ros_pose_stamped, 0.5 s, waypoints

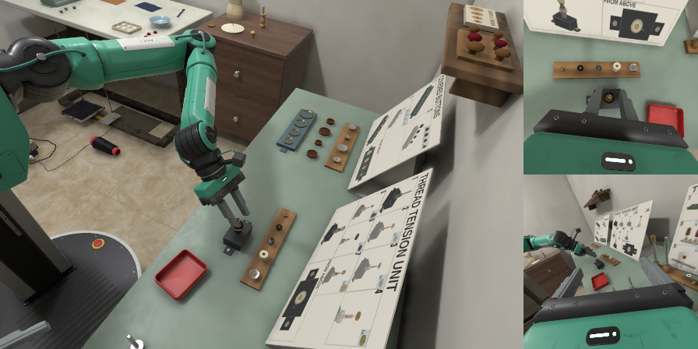R 551 -38 207, 30 95 -7, 94 -30 -17, 110. L 529 379 96, 62 1 -79, 1 -100 0, 32. Camera 795 40 695, -37 59 -72, 79 60 8
right_pose: {position: {x: 0.5512, y: -0.0381, z: 0.2071}, orientation: {x: -0.624, y: -0.383, z: -0.512, w: 0.449}}
right_gripper: {position: 0.1100}
left_pose: {position: {x: 0.5292, y: 0.3787, z: 0.0958}, orientation: {x: -0.945, y: -0.005, z: -0.326, w: 0.001}}
left_gripper: {position: 0.0316}

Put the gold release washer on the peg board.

right_pose: {position: {x: 0.5515, y: -0.0382, z: 0.2068}, orientation: {x: -0.624, y: -0.383, z: -0.512, w: 0.449}}
left_pose: {position: {x: 0.5292, y: 0.3776, z: 0.0734}, orientation: {x: -0.946, y: -0.005, z: -0.325, w: 0.001}}
left_gripper: {position: 0.0206}
